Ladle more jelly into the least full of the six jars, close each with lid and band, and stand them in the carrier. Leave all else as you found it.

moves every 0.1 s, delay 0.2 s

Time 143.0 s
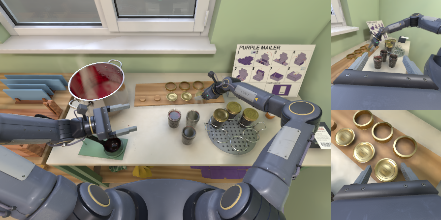C554 R551682411456580541568500573081e606605320 L469625334592515537538500407096e402547278 E500554

R499499499
hold
hold
hold
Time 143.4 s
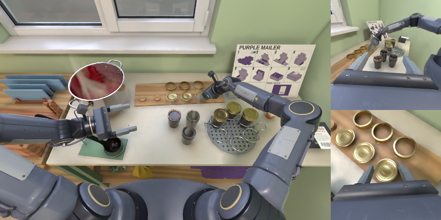C554 R551682411456580541568500573068e606605320 L469625334592515537538500407096e402547278 E500554

R500495499
R500488499
R499480495501495500500
R497476488500486500500
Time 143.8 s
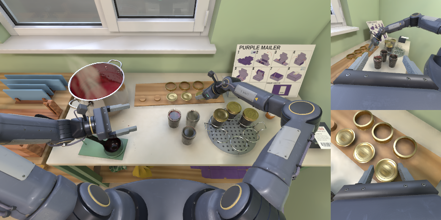C554 R551681411456580541568500573066e606605320 L469625334592515537538500407096e402547278 E500554

R494471477500476500500
R492465466500466500500e507498493
R491461456500459500500e504494495
R491461451499457500500
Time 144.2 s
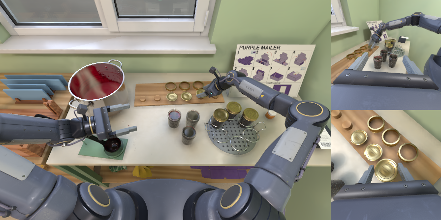C554 R550672406449580532553500585066e608603318 L469625334592515537537500407096e402547278 E500554

R491466453499460500500
R493475460499467500500
R495485471499477501500
R498494486500489500500
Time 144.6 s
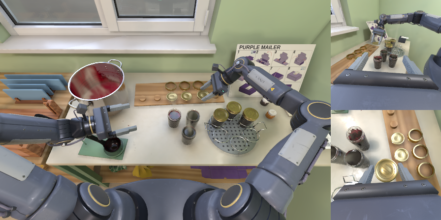C554 R546656387440580498496499600066e610599316 L469625334592515537537500407096e402547278 E500554

R500498496500497500500
hold
hold
hold
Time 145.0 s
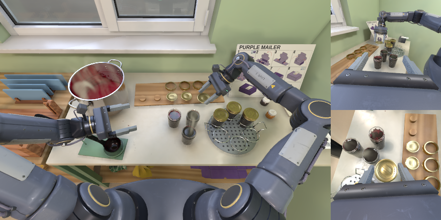C554 R545652380442580485475500597066e609598316 L469625334592515537537500407096e402547278 E500554

hold
R499500499
hold
hold
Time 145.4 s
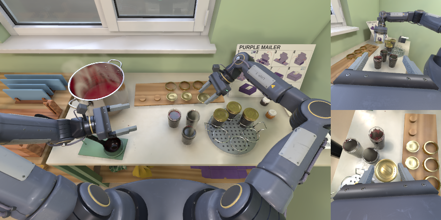C554 R545652380442580485475500597066e609598316 L469625334592515537538500407096e402547278 E500554

hold
R491501487
R483503474
R479504468
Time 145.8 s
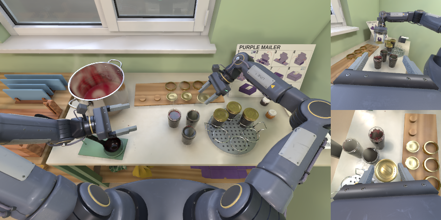C554 R545652380442580485475500597066e609598316 L469625334592515537538500407096e402547278 E500554

R478505468
R479508470
R482510474
R489513484
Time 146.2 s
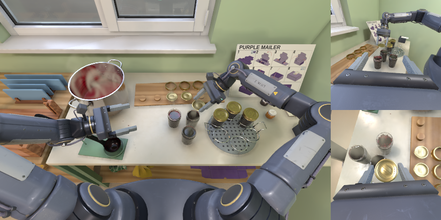C554 R538654370442580485475500597066e613596311 L469625334592515537537500407096e402547278 E500554

R497514494
R500511499
R501507499
hold
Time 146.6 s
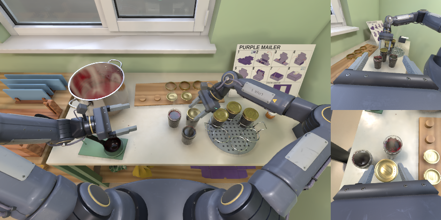C554 R532660361442580485475500597066e615597310 L469625334592515537537500407096e402547278 E500554

R500500499
hold
hold
R500499499500500500516
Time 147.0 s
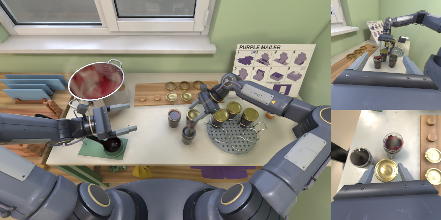C554 R532662361442580485475500597066e615598310 L469625334592515537538500407096e402547278 E500554

hold
hold
hold
R500499499
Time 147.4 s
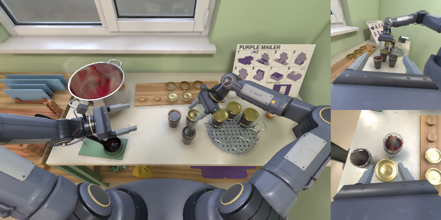C554 R532662361442580485475500597074e615598310 L469625334592515537538500407096e402547278 E500554

R500493499
R500486501500501500500
R503484512500507500500
R508486526500514500500
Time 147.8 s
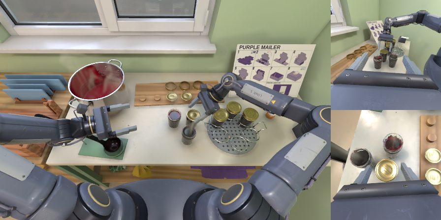C554 R532661361441580485475500597082e615598310 L469625334592515537538500407096e402547278 E500554

R513490543500521500500
R516494556500527500500
R518499563501530500500e489496511
R520504563501531500500
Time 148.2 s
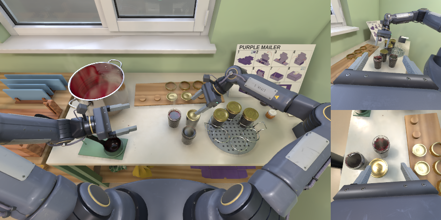C554 R535655372440580496494500600082e614595310 L469625334592515537538500407096e402547278 E500554

R521509564501532500500
R521515564500532500500
R521522562500532500500
R520526557501531499500
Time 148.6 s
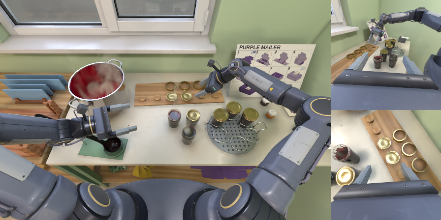C554 R543656400444580523539500592082e608595316 L469625334592515537538500407096e402547278 E500554

R517528547501527499500
R512526534501521499500
R507516518501513499500
hold
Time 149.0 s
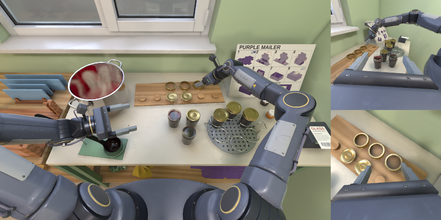C554 R551667424459580544574501567082e598600326 L469625334592515537538500407096e402547278 E500554

hold
R500500499
hold
hold
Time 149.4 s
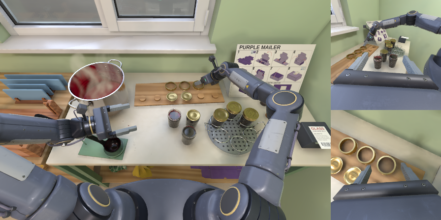C554 R553671429465580549581500558082e595602328 L469625334592515537538500407096e402547278 E500554

R495511506
R491522511
R492524509
R498518503
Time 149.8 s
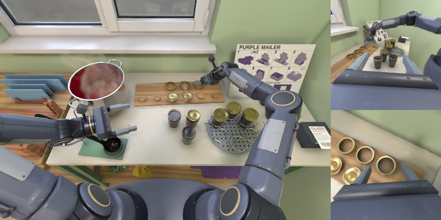C554 R552673431465580549581500558082e593604329 L469625334592515537538500407096e402547278 E500554

R501512499
R501509498
R500505499
hold
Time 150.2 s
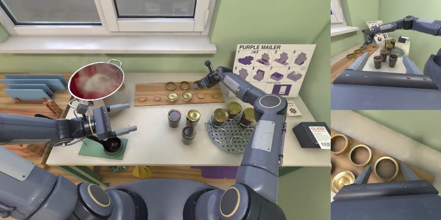C554 R550681433465580549581500558082e590611331 L469625334592515537538500407096e402547278 E500554

hold
hold
hold
hold
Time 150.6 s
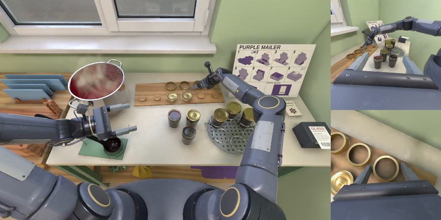C554 R550684433465580549581500558082e589612332 L469625334592515537538500407096e402547278 E500554

hold
hold
R501498498500500501460
R501498498500500501460
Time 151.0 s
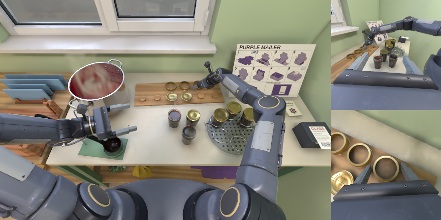C554 R550683433465580549581500558082e589612332 L469625334592515537538500407096e402547278 E500554

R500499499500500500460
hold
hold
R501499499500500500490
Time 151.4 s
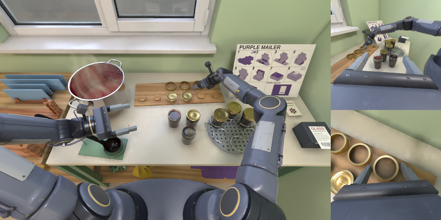C554 R551683433465580549581500558082e590612331 L469625334592515537537500407096e402547278 E500554

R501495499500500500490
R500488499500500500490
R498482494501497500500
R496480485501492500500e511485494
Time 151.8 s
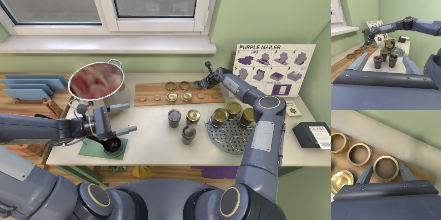C554 R551683433465580549581500558073e590612331 L469625334592515537538500407096e402547278 E500554

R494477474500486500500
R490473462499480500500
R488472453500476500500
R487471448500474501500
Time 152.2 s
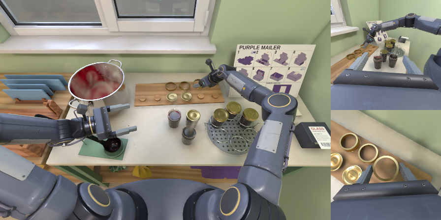C554 R549675427460580545574499567074e595606328 L469625334592515537537500407096e402547278 E500554

R487472446499473501500
R487473444499472500500
R487475442500472500500
R487478442500472500500
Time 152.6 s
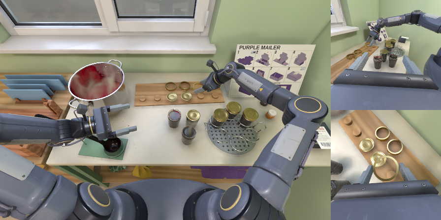C554 R544663406446580528546500589073e606599319 L469625334592515537537500407096e402547278 E500554

R487481441499472500500e510490486
R487485441499473501500e509490486
R489492446499476501500e508496489
R492499454499479500500
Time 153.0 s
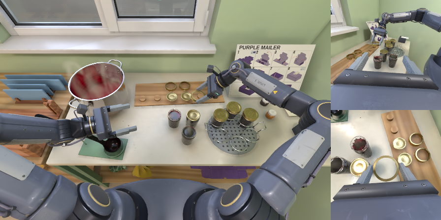C554 R540655385440580508511499599073e612594312 L469625334592515537537500407096e402547278 E500554

R494502469500486500500
R497501485500493500500
hold
hold
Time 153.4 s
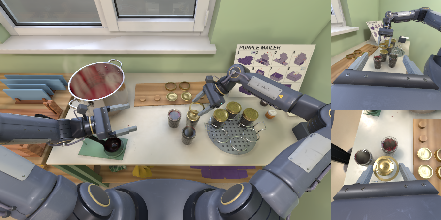C554 R536652364441580487479500598073e615593308 L469625334592515537537500407096e402547278 E500554

hold
hold
R495508498
R491516497
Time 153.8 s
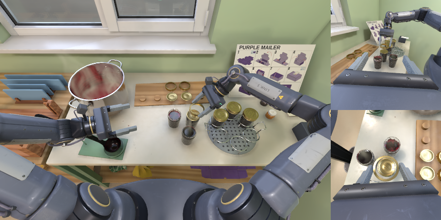C554 R536652362441580485475500597073e615593308 L469625334592515537538500407096e402547278 E500554

R493517497
R498514498
R500517499
R500520499
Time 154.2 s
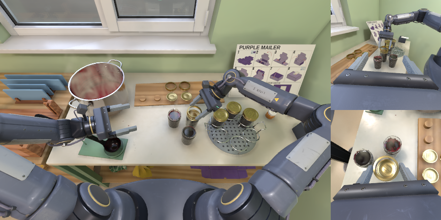C554 R533658361441580485475500597073e615596309 L469625334592515537538500407096e402547278 E500554

R500513499
hold
hold
hold
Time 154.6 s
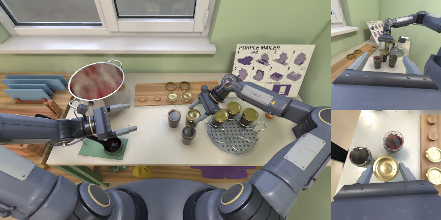C554 R533663361441579485475500597073e615600311 L469625334592515537537500407096e402547279 E500554

hold
hold
hold
hold
